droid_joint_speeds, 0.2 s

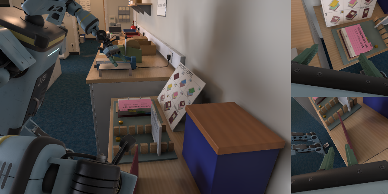R joints 57 84 -37 72 -46 88 -83, 425 -535 203, 13 73 -68, 92 -34 -19, 30. L joints 19 132 -19 128 -26 7 -45, 457 373 265, 56 -32 -76, -50 -86 0, 110. Torso joints 408. Base. Camera 445 -911 591, 13 90 -41, 99 -14 1

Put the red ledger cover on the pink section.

[0.61, -0.19, -0.47, -0.80, -0.22, 0.25, -1.01, 0.73, 0.03, 0.00, -0.01, 0.00, 0.00, 0.01, 0.00, 0.00, -0.004, 0.000, 0.000, 0.00]
